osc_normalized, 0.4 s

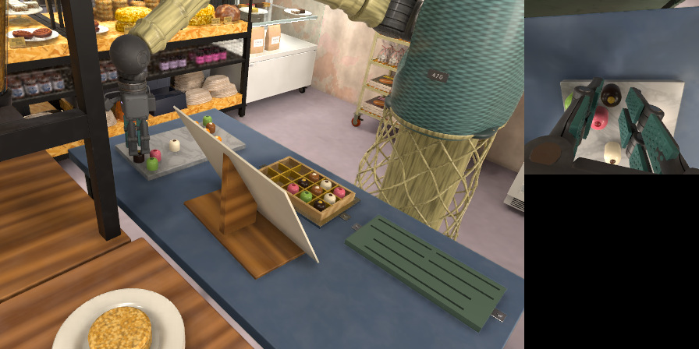R 914 -499 66, 0 1 -100, -46 -89 -1, 32. Camera 1456 272 586, -69 -48 -54, -61 78 10

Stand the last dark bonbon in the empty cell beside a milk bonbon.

[0.000, -0.002, -0.077, 0.000, 0.000, 0.000, 0.43]
